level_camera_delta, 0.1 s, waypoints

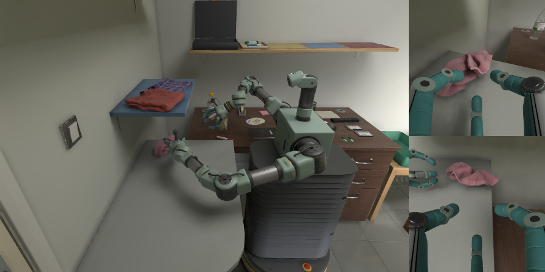R 0 610 1291, -81 59 -1, 28 40 87, 62, tips 0 -39 147, 34 20 146, -34 20 147. L -184 672 1142, -31 29 91, 77 -48 42, 47, tips 0 31 146, 27 -15 146, -28 -16 146. Base. Camera 1543, -1 48 88, 100 2 0

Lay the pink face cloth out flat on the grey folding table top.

R500499499499501500501t500500500i500500500m499501500 L496501508501501501501t500500500i500500500m500500500 B500500500
